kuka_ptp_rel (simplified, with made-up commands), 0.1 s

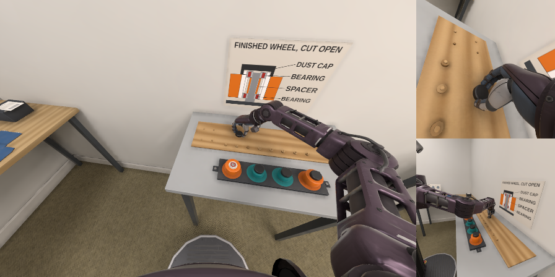R joints 71 43 -79 80 84 -50 -12, 591 -147 879, 0 0 -100, 71 71 0, 32, tips 13 15 105, 20 60 105, 5 60 105, -8 34 56, -18 33 50. Torso joints 642. Base. Camera 130 -2 1361, 66 1 -75, 1 -100 0

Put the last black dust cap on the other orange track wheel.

PTP_REL {A1 0.16, A2 0.04, A3 0.12, A4 0.04, A5 0.30, A6 -0.28, A7 -0.32}
GRIP(15.1)
SET_thumb({thumb_x 0.0, thumb_y 2.6, thumb_z -0.5})
SET_index({index_x 0.2, index_y -1.7, index_z -0.1})
SET_middle({middle_x 0.0, middle_y -1.3, middle_z -0.5})
SET_ring({ring_x 0.0, ring_y 0.0, ring_z -1.0})
